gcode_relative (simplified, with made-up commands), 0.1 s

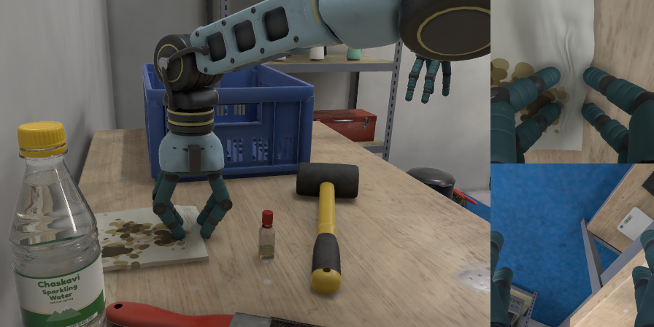R 504 -237 120, 0 0 -100, 0 100 0, 112, tips 19 -66 131, 19 66 131, -19 66 131, -19 -66 131. L 549 471 16, 1 1 -100, -58 -81 -1, 18, tips 19 17 131, 19 -18 131, -19 -18 131, -19 17 131. Camera 119 844 296, 63 -71 -32, -74 -67 2

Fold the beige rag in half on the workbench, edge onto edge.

T2 G91 G1 X0.0 Y0.0 Z0.0 A0.0 B0.0 C0.0 S9.9
T2 M100 (thumb) 0.0 -1.0 0.0
T2 M100 (index) 0.0 1.7 -0.1
T2 M100 (middle) 0.0 2.0 0.2
T2 M100 (ring) 0.0 -2.0 0.0
